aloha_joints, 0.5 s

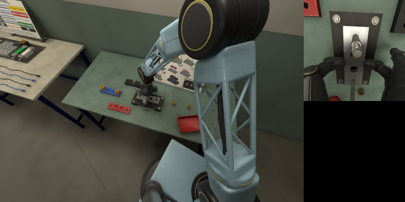R joints -50 38 9 111 -11 32 52, 391 517 49, 0 0 -100, 97 25 0, 45, tips 0 -35 159, 30 103 173, 0 33 160, -30 102 173. Torso joints 486. Camera -2 240 821, 43 27 -86, 53 -85 0
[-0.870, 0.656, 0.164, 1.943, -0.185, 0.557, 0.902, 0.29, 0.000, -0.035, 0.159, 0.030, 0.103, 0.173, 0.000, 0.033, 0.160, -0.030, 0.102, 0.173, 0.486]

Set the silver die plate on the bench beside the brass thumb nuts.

[-0.844, 0.520, 0.196, 1.926, -0.146, 0.708, 0.869, 0.20, 0.000, -0.015, 0.149, 0.030, 0.097, 0.176, 0.000, 0.000, 0.143, -0.030, 0.095, 0.176, 0.486]
